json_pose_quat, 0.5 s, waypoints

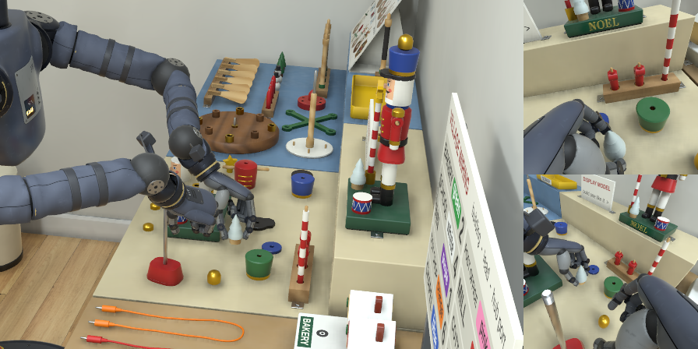R 500 -258 142, -16 40 -90, 93 38 0, 26, tips 15 18 124, 15 76 125, 6 43 74, -10 41 66, -21 39 60. L 579 -103 48, 8 -43 -90, -99 -17 0, 15, tips 15 -25 124, 15 -67 125, 6 -44 66, -10 -41 58, -21 -40 53. Base. Camera 668 -1728 953, -2 90 -42, 100 5 5
{"right": {"position": [0.500, -0.258, 0.142], "rotation": [0.185, -0.544, -0.808, -0.125], "gripper": 0.026, "thumb": [0.015, 0.018, 0.124], "index": [0.015, 0.076, 0.125], "middle": [0.006, 0.043, 0.074], "ring": [-0.010, 0.041, 0.066], "little": [-0.021, 0.039, 0.060]}, "left": {"position": [0.579, -0.103, 0.048], "rotation": [0.143, 0.745, -0.629, 0.172], "gripper": 0.015, "thumb": [0.015, -0.025, 0.124], "index": [0.015, -0.067, 0.125], "middle": [0.006, -0.044, 0.066], "ring": [-0.010, -0.041, 0.058], "little": [-0.021, -0.040, 0.053]}, "base": [0.000, 0.000, 0.000]}

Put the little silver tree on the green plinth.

{"right": {"position": [0.500, -0.258, 0.143], "gripper": 0.027, "index": [0.015, 0.075, 0.125]}, "left": {"position": [0.529, -0.050, 0.147], "rotation": [0.149, 0.720, -0.657, 0.167], "gripper": 0.001, "thumb": [0.015, -0.032, 0.122], "index": [0.016, -0.059, 0.123], "middle": [0.006, -0.045, 0.062], "ring": [-0.011, -0.042, 0.057], "little": [-0.021, -0.040, 0.052]}}
